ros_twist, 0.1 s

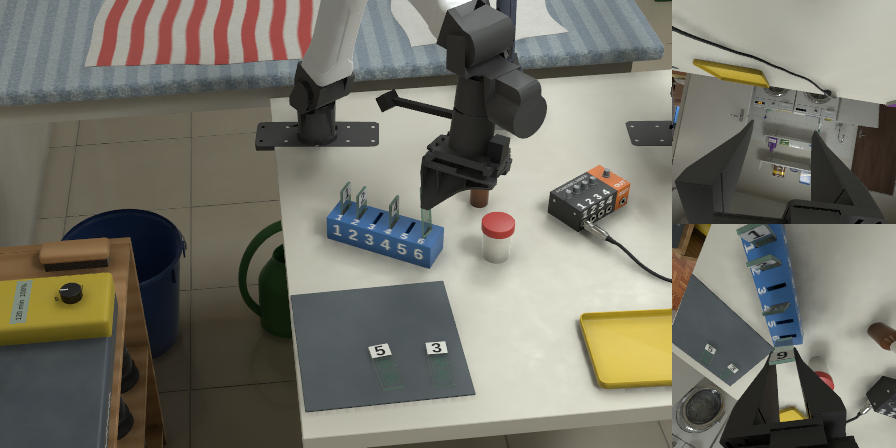R 354 -131 97, 17 -10 -98, -88 43 -20, 25. L 351 294 117, 89 -3 -45, 4 100 0, 75. Camera 1563 -203 1031, -78 -4 -63, -3 100 -2

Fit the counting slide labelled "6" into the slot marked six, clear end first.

right_twist: {linear: {x: 0.006, y: -0.011, z: -0.001}, angular: {x: 0.03, y: 0.01, z: -0.05}}
right_gripper: {position: 0.015}
left_twist: {linear: {x: 0.000, y: 0.000, z: 0.000}, angular: {x: 0.00, y: 0.00, z: 0.00}}
left_gripper: {position: 0.075}
